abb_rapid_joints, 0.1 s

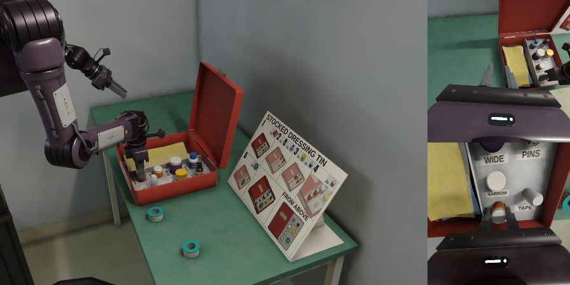R joints 1 2 -34 78 -11 -78 61, 376 -24 60, 0 0 -100, -27 -96 0, 29. L joints -19 42 -1 118 -39 -30 45, 464 220 263, 62 -34 -71, -48 -87 0, 24. Torso joints 945. Base. Camera -151 -1089 868, 54 67 -51, 78 -63 0
T_ROB_R: MoveAbsJ [1.1,2.4,-34.0,78.2,-11.2,-77.5,60.5], vmax, fine, tool0;
T_ROB_R: g_MoveTo 29.2;
T_ROB_L: MoveAbsJ [-19.2,41.7,-1.0,117.9,-39.3,-29.6,45.1], vmax, fine, tool0;
T_ROB_L: g_MoveTo 23.9;
Set_torso [945.1];
Set_base [0.0,0.0,0.0];

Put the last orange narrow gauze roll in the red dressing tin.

T_ROB_R: MoveAbsJ [1.5,2.3,-34.2,76.7,-11.0,-76.4,60.5], vmax, fine, tool0;
T_ROB_R: g_MoveTo 0.1;
T_ROB_L: MoveAbsJ [-19.3,41.7,-0.9,117.9,-39.3,-29.6,45.1], vmax, fine, tool0;
Set_base [-0.1,0.1,0.0];
